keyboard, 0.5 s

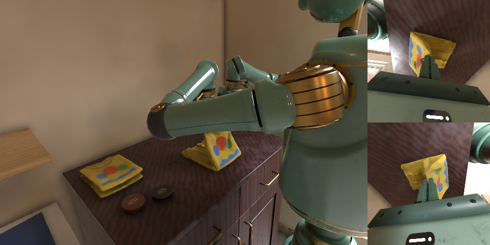R 177 303 875, -13 99 1, 69 10 -72, 3. L 69 304 774, -1 99 13, -70 -10 71, 2. Base. Camera 487, -2 35 94, 100 6 0

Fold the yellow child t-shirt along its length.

R> a48 f60 w50 k3 l3 x3 L> a49 f60 w50 k3 l3 x2
